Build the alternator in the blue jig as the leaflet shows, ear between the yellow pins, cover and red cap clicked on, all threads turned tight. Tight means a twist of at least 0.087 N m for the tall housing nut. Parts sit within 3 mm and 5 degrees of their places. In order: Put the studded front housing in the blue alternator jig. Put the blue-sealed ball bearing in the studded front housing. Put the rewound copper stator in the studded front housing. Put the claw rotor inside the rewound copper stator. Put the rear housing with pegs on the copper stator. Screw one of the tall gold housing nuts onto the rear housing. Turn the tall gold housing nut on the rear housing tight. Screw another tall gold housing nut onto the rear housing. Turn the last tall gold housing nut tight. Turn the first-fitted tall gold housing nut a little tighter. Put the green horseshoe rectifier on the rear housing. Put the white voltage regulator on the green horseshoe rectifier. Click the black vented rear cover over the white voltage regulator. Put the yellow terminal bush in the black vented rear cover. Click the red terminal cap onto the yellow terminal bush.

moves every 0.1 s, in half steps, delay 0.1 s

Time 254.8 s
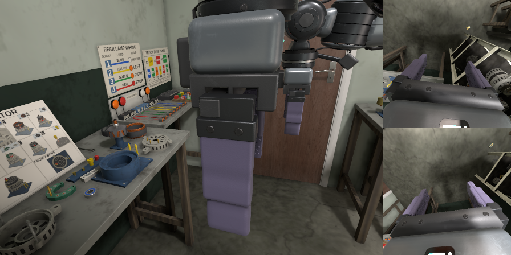C522 R553549365500600500463500407094e640500341 L507530290500600500463500407094e581493242

hold
B502500498
B506499491
B512497482
B519495474
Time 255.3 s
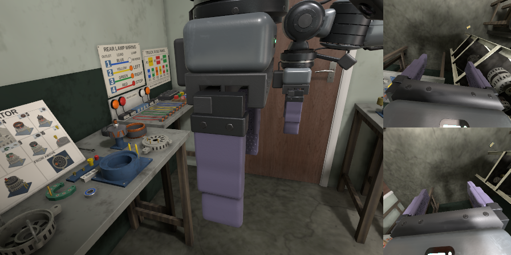C522 R553549367500600500462500408094e640500341 L506530293500600500462500408094e580493243

B525494466
B530492458
B535491450
B540489444
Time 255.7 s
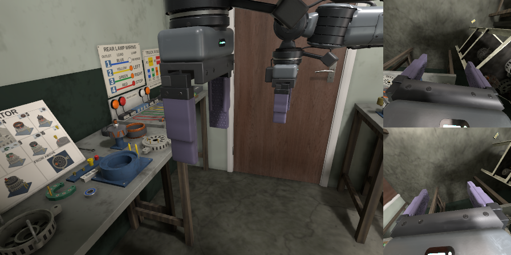C522 R555549385500600500451500413094e638500348 L499530316500600500451500413094e569493256

B544488438
B547487433
B550485428
B552484425
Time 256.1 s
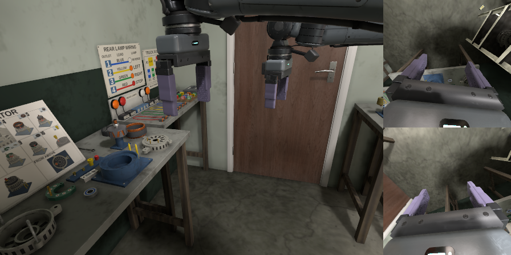C522 R562549414500600500435500424094e637500361 L494530358500600500435500424094e551493284

B554484422
B556484420
B556483419
B556483420
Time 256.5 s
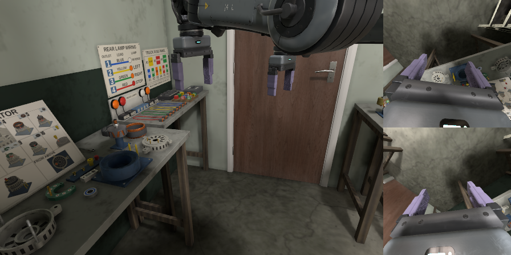C522 R579549446500600500419500442094e639500377 L500530408500600500419500442094e537493322

B555484421
B554484423
B551485426
B549486430
